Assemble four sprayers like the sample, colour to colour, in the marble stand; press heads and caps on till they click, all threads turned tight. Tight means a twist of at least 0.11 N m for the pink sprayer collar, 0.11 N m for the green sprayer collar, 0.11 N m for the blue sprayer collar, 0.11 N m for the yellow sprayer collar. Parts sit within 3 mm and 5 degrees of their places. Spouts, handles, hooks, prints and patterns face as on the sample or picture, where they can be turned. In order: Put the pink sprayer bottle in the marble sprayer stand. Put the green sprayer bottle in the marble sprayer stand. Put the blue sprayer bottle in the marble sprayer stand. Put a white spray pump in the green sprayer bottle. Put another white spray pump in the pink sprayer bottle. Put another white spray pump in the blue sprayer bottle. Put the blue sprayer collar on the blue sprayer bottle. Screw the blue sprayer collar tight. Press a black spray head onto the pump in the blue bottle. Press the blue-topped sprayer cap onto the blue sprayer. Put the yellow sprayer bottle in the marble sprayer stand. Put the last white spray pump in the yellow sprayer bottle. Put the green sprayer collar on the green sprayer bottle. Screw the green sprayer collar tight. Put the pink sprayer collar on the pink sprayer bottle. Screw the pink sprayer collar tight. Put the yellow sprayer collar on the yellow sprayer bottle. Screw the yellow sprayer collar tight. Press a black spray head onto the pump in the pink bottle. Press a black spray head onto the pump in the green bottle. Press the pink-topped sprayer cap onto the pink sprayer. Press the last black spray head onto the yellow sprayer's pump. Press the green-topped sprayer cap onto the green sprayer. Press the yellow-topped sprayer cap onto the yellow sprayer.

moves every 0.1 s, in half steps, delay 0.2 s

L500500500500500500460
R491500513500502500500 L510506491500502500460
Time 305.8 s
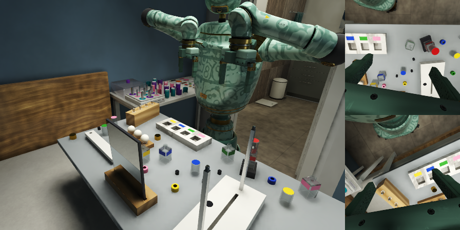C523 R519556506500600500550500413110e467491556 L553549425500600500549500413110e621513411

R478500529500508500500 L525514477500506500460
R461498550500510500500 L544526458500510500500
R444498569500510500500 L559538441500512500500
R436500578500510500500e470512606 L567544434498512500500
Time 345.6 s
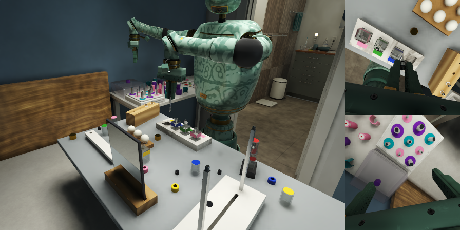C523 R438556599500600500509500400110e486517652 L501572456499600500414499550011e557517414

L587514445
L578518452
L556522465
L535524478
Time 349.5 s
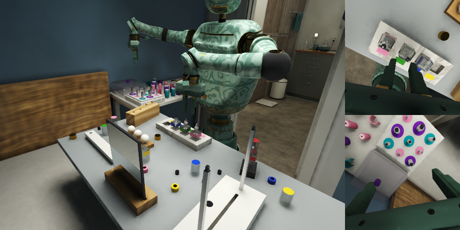C523 R438556599500600500509500400110e486517652 L514584454501600500414501550026e567525410

L430492580
L430494578
L430496578
L432498580
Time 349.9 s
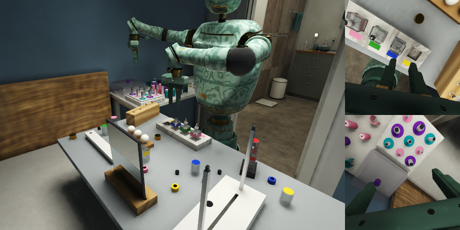C523 R438556599500600500509500400110e486517652 L499582471501600500414501550026e545523421

L430500580
L430502578
L430506580
L430512578
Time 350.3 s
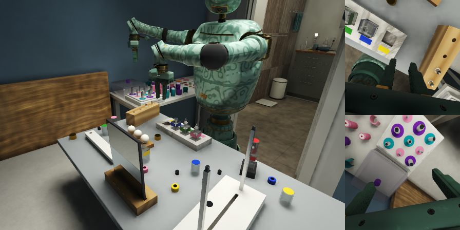C523 R438556599500600500509500400110e486517652 L485582487501600499414501550026e533523433

L440518567
L455522550
L474522529
L489520511
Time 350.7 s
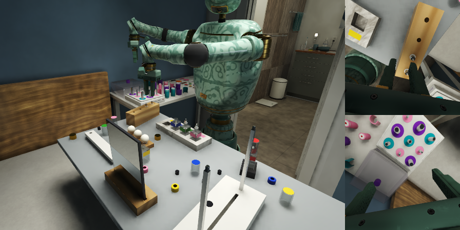C523 R438556599500600500509500400110e486517652 L470584503501600499414501550026e521525452

L498514500
hold
hold
hold
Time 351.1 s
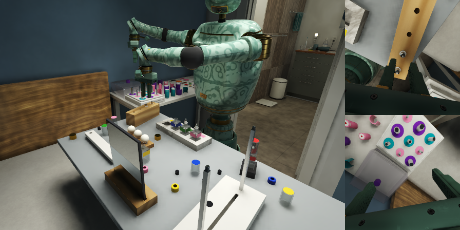C523 R438556599500600500509500400110e486517652 L467588507501600500414501550026e519528458

L500520498500500500504
L498540496
L498546496
L500542498
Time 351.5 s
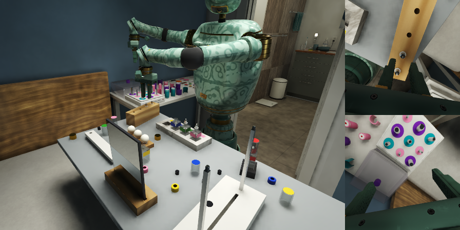C523 R438556599500600500509500400110e486517652 L467590507500600500414500550030e519529458

L502530500500500502500
L502516500
L502508500
L500502500
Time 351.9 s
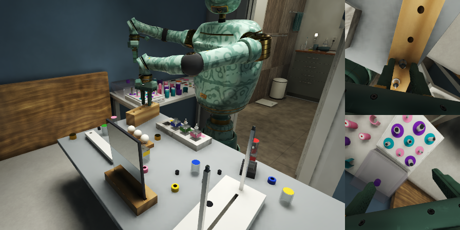C523 R438556599500600500509500400110e486517652 L466599507500600500414500550030e520535459

hold
hold
L500498500500500500470
hold
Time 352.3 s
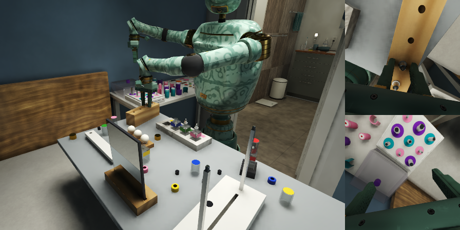C523 R438556599500600500509500400110e486517652 L466600507500600500414500550030e520536459

hold
hold
L502496500
L502474500
L502446500
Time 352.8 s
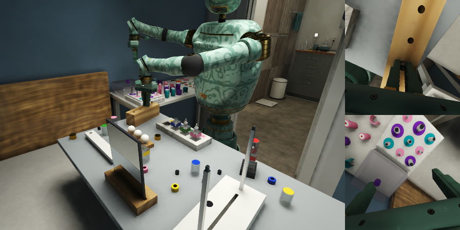C523 R438556599500600500509500400110e486517652 L466600507500600500414500550010e520536459

L502420500
L504406498
L513426487
L527450473
